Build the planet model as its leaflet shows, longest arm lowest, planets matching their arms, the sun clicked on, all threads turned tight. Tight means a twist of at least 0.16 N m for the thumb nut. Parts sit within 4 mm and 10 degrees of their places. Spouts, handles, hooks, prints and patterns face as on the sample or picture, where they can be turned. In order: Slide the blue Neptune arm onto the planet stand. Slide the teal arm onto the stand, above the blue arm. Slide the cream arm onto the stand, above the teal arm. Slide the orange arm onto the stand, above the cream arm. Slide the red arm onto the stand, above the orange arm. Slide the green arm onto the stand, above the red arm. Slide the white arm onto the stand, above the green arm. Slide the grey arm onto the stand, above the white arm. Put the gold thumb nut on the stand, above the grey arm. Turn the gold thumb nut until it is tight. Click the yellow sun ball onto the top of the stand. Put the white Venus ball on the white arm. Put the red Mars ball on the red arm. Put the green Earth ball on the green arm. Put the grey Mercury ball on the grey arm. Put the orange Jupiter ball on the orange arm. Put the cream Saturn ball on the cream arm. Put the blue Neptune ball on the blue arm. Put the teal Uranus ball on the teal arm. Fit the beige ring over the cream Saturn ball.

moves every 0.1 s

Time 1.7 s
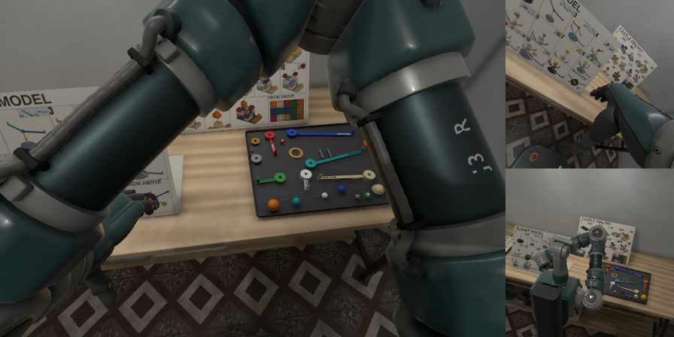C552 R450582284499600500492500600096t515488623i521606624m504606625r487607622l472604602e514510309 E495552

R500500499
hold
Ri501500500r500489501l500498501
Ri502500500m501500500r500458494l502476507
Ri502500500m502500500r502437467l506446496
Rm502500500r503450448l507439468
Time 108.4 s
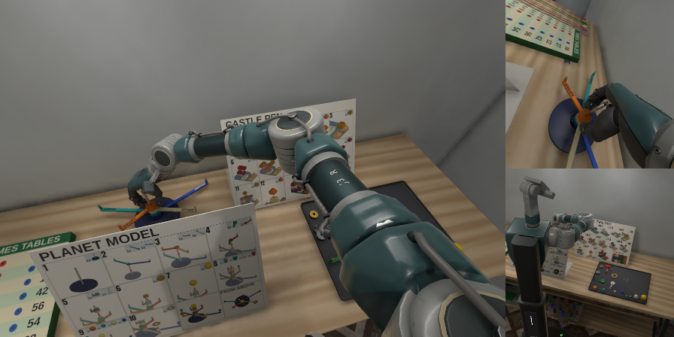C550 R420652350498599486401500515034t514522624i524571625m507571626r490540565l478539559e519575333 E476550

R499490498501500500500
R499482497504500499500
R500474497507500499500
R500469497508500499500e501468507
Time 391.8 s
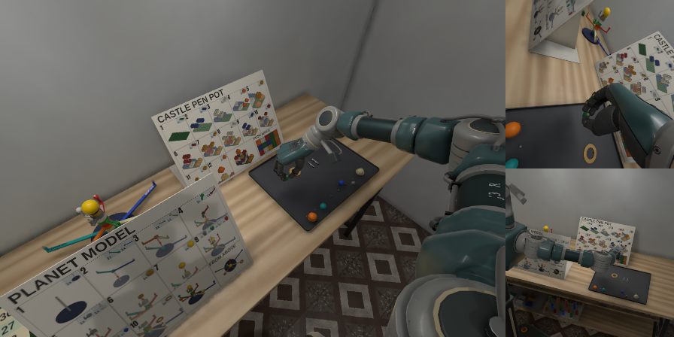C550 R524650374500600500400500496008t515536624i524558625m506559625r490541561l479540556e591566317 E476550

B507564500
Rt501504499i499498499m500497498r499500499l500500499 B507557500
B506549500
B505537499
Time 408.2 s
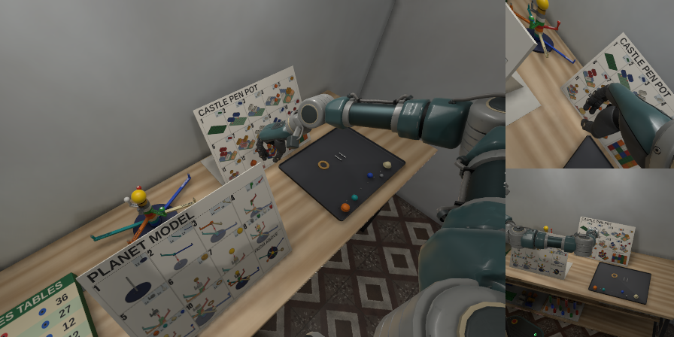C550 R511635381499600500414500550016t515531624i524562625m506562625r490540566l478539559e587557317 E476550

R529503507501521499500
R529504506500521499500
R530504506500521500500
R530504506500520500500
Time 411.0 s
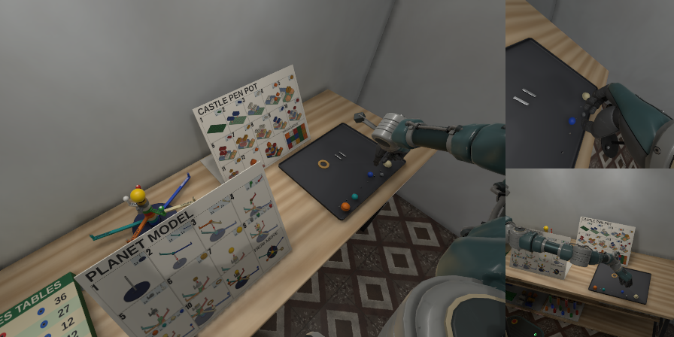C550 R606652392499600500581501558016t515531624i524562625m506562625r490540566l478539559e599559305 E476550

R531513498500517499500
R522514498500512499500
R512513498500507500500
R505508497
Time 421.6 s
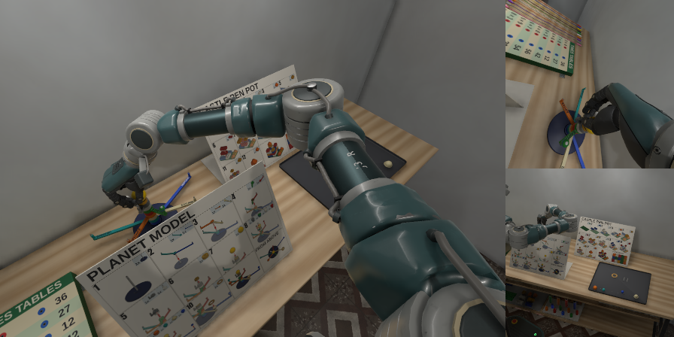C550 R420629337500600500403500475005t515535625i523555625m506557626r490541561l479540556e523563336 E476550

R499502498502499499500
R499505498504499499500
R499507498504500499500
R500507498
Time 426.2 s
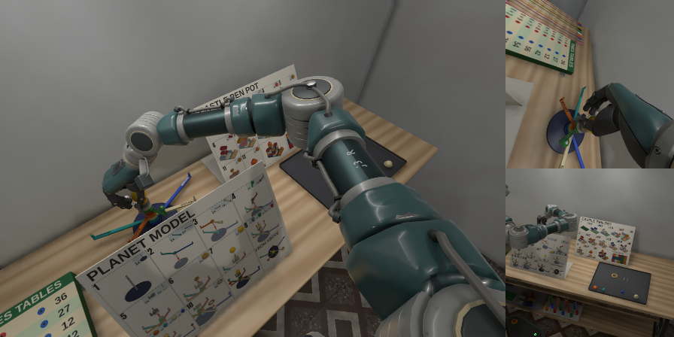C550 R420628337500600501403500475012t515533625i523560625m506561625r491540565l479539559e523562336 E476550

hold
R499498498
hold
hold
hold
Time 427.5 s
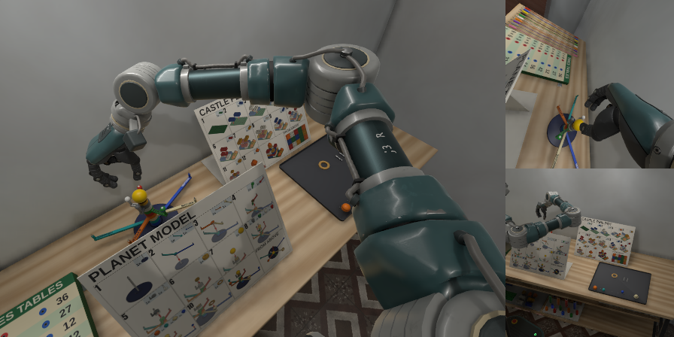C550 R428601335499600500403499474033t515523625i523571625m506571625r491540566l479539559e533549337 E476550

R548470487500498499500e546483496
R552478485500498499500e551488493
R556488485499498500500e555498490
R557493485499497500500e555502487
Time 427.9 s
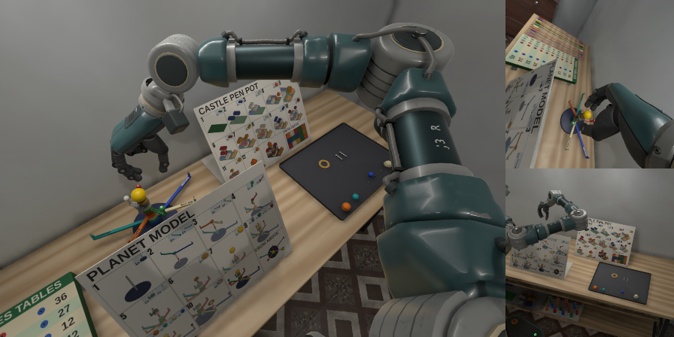C550 R448590330499600501404499471033t515523625i523571625m506571625r491540566l479539559e552543334 E476550

R558500486
R557504486500498499500
R557507487500498499500
R557509488499497499500
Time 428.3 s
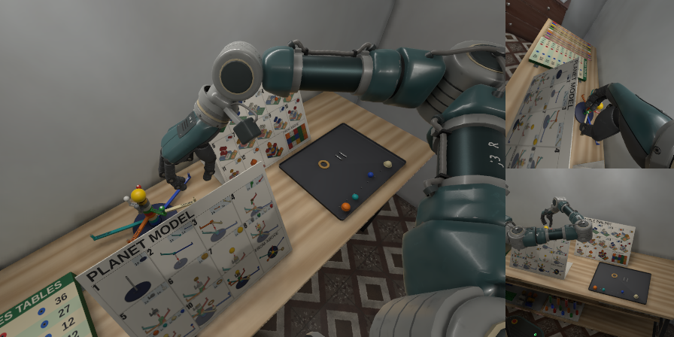C550 R471591325499600501405500469033t515523625i523571625m506571625r491540566l479539559e574546326 E476550

R557512490
R557514490499498500500
R556516491500498500500
R555517492500498500500
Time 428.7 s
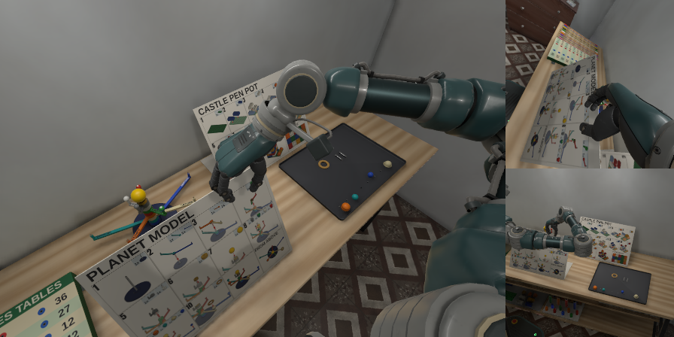C550 R494597322499600500406499466033t515523625i523571625m506571625r491540566l479539559e594551311 E476550

R554519494500498499500
R554520495500498499500
R554523496499498499500
R553524497499498500500
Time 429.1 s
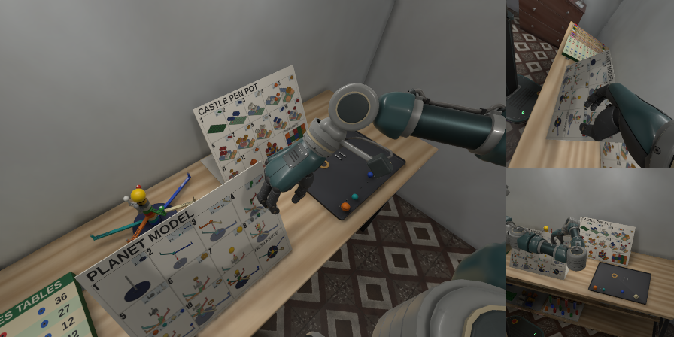C550 R516605321500600500407500463033t515523625i523571625m506571625r491540566l479539559e608553293 E476550

R552526498e520501457
R551527499500498500500
R551529501
R550530502
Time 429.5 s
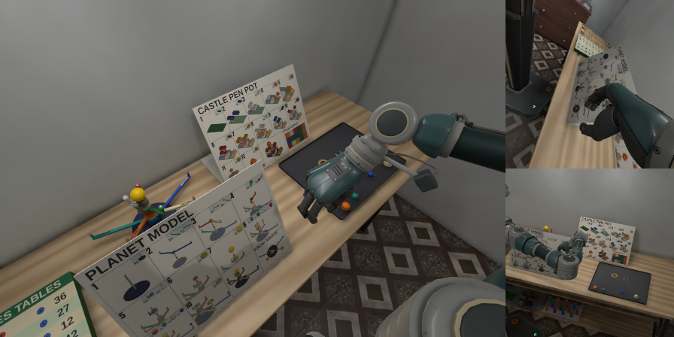C550 R537616321499600500408499461033t515523625i523571625m506571625r491540566l479539559e614552277 E476550

R548533503500499499500
R546535504
R544537505
R542539506501499500500
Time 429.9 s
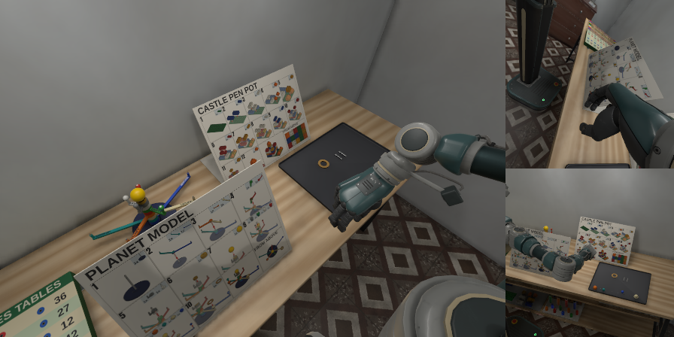C550 R556630323500600499408499461033t515523625i523571625m506571625r491540566l479539559e615551272 E476550

R535542505
R527543504
R515535502500499499500
R506525501
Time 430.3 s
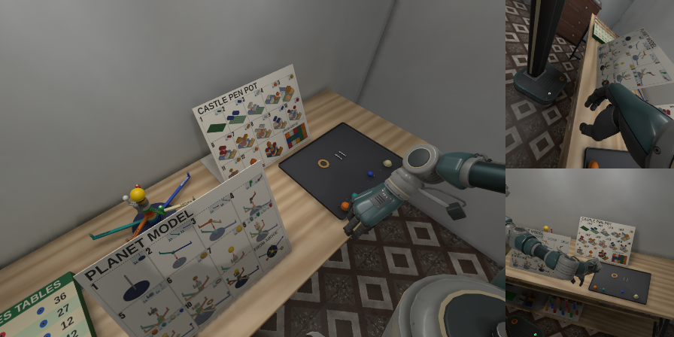C550 R567646325499600500409499460033t515523625i523571625m506571625r491540566l479539559e614552276 E476550

R500513500
Re500505499
hold
hold
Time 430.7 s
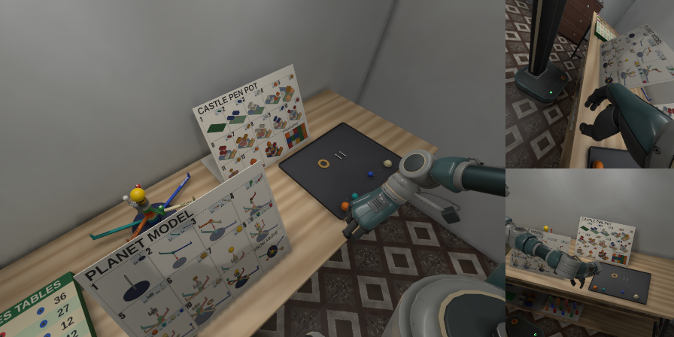C550 R568650325500600500409500459033t515523625i523571625m506571625r491540566l479539559e614553278 E476550

hold
R499499499
hold
R498499499
Re501503497
hold
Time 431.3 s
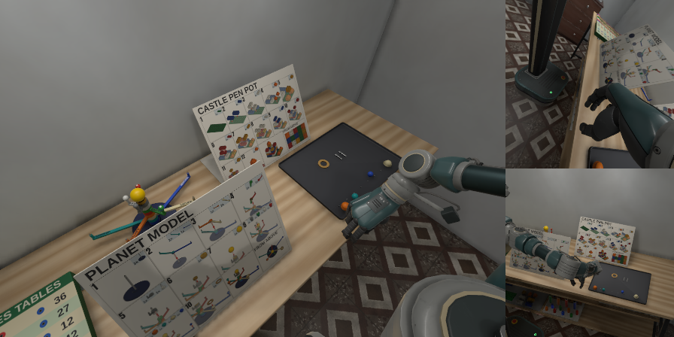C550 R567649325500600500409500459033t515523625i523571625m506571625r491540566l479539559e614553278 E476550

hold
R500499499
hold
B501497504
B502489516
B504478534
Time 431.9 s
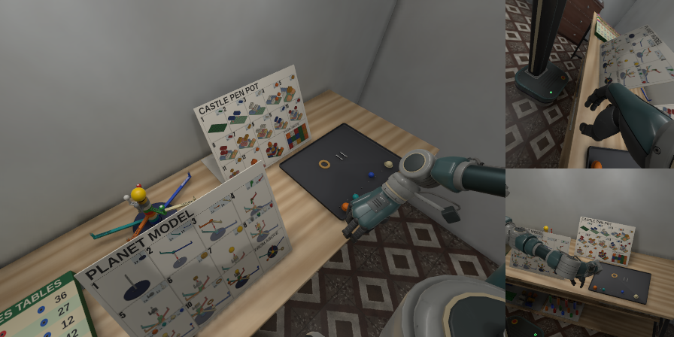C550 R568649326500600500409500459033t515523625i523571625m506571625r491540566l479539559e614553279 E476550

B507468550
B509463558
B509463557
B507468549
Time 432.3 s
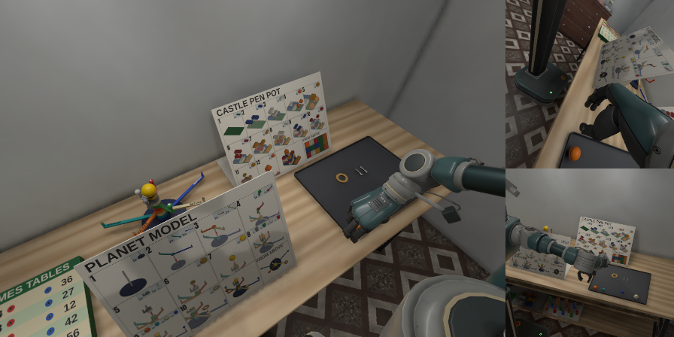C550 R568650325500600500409500459033t515523625i523571625m506571625r491540566l479539559e613553278 E476550

B505478535
B503490517
hold
hold
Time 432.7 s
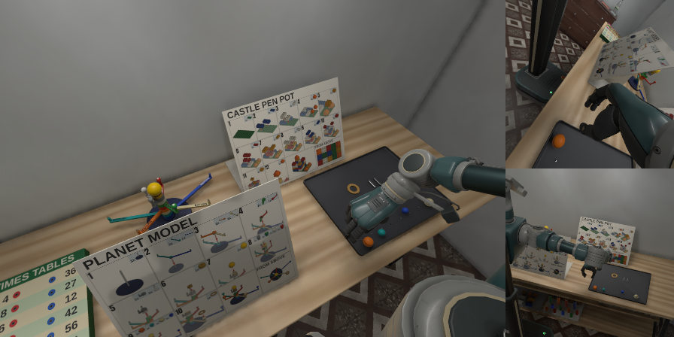C550 R567649325500600500409500459033t515523625i523571625m506571625r491540566l479539559e613553277 E476550

hold
hold
hold
hold
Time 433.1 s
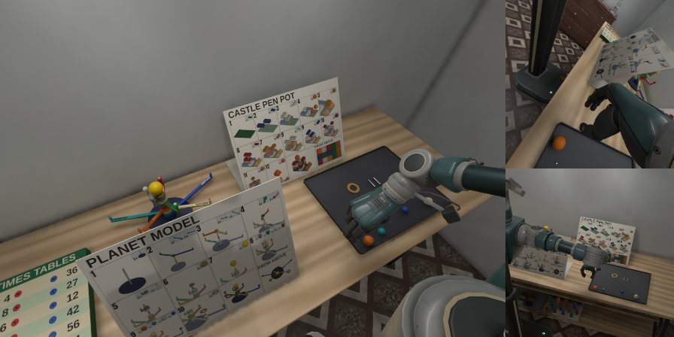C550 R568649325500600500409500459033t515523625i523571625m506571625r491540566l479539559e614553278 E476550

hold
hold
R506502501
R514506503
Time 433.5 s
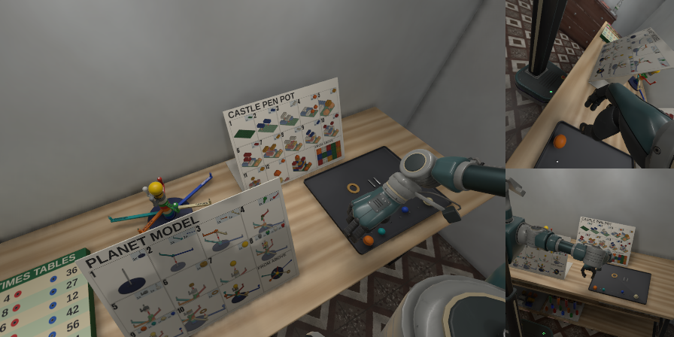C550 R569650326500600500409500459033t515523625i523571625m506571625r491540566l479539559e614553278 E476550

R524511506
R528514508
R525513507
R517511504
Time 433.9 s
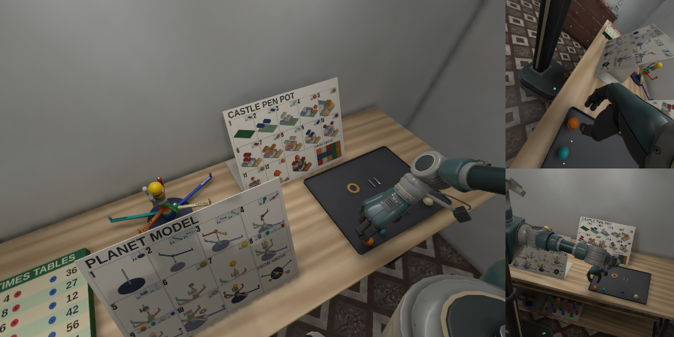C550 R579655329500600500409499459033t515523625i523571625m506571625r491540566l479539559e612554281 E476550

R508506501
hold
R499499499
hold
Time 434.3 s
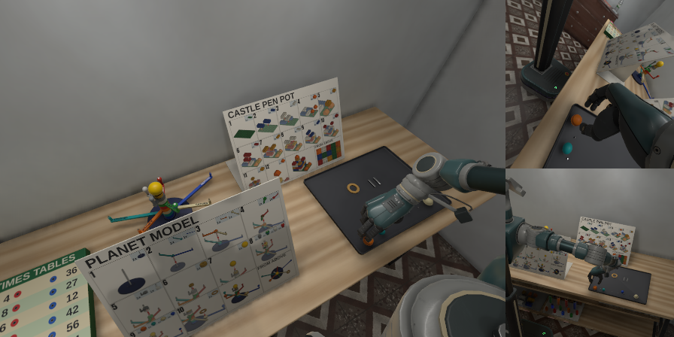C550 R580656329500600500409500459033t515523625i523571625m506571625r491540566l479539559e612554283 E476550

hold
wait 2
R502507499500499500500
R505516500
R505522500500499500500
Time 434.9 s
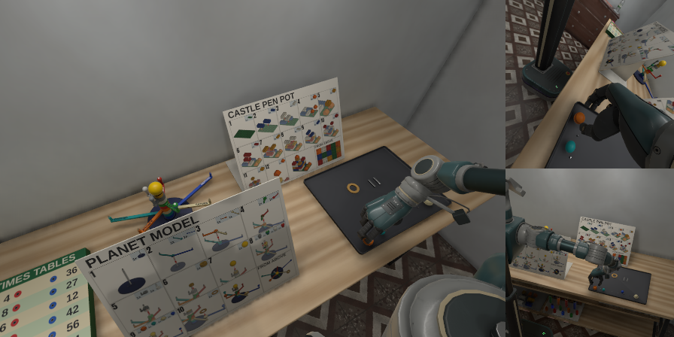C550 R582660329500600500409500458033t515523625i523571625m506571625r491540566l479539559e611555285 E476550

R502522500
R500518499
R500513499
R500506499
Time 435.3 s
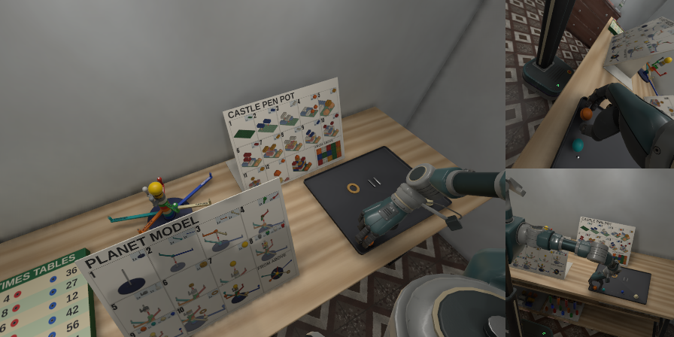C550 R582667329500600500409500458033t515523625i523571625m506571625r491540566l479539559e608557290 E476550

hold
R499499498
hold
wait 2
Rt500507499i500496500m500496500
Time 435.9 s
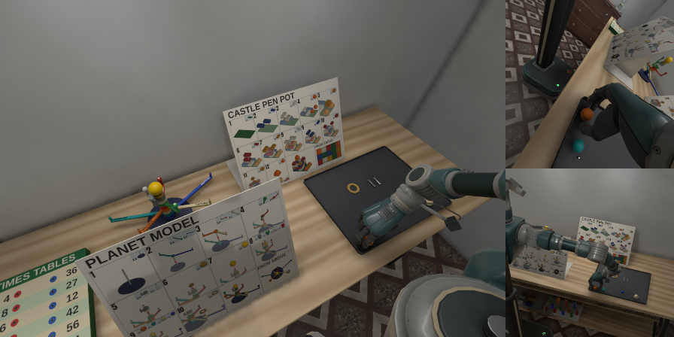C550 R582668329500600500409500458033t515523625i523571625m506571625r491540566l479539559e608557291 E476550

R499499498
Rt500506500i500495500m500496500
R499499498t500503500i500495500m500496500
Rt500498500i500495500m500495500
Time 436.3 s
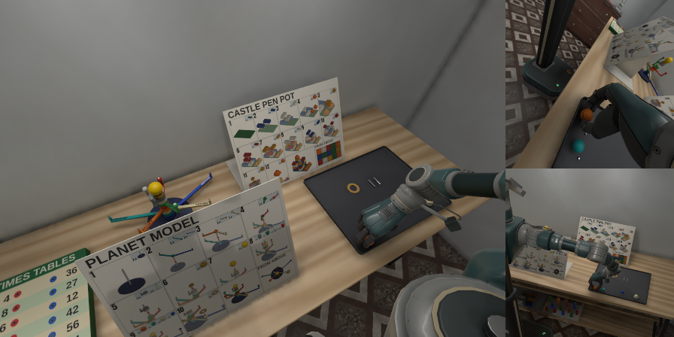C550 R582668329500600500409500458023t515529625i524566626m506567625r491540566l479539559e608557291 E476550

Rt501502500i500499500m500499500
Rt501508498i500499499m500499499r499500499l500501499
R499494499m500500499r500500497l501500497
R499485498t501508498i500497499m500497499r500500497l501500497
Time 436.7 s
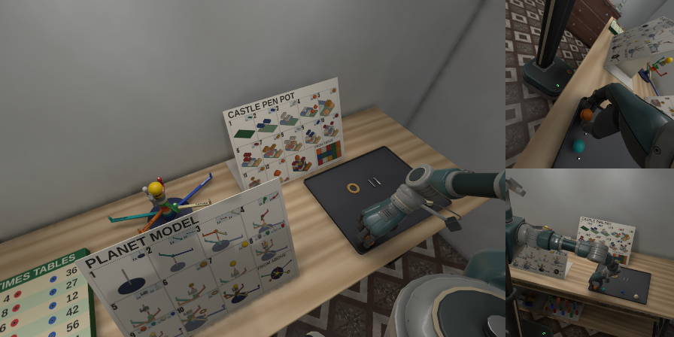C550 R582667329500600500409500458021t515530624i524566625m506566625r490540564l479539558e609557290 E476550

R497471498500499500500i499496499r500500497l501500497
R493457497500498500500t500506499r500500497
R486449495500497500500l500501498
R478446493500496500500r500501498
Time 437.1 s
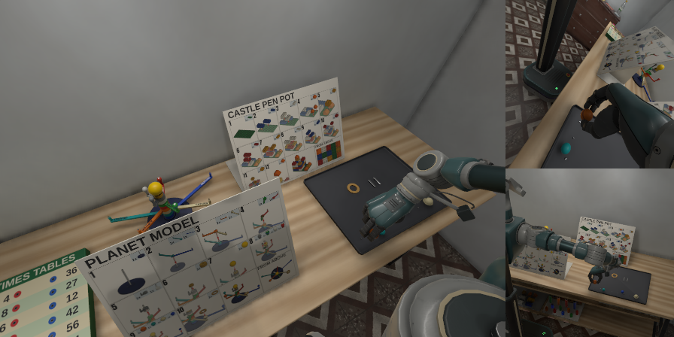C550 R580652328500600500410500456021t515530624i523565625m506566625r490540561l479539555e613553280 E476550

R471448492500494500500
R465451491500493500500r500501498l500501499
R460455490500492500500
R457458490500492500500
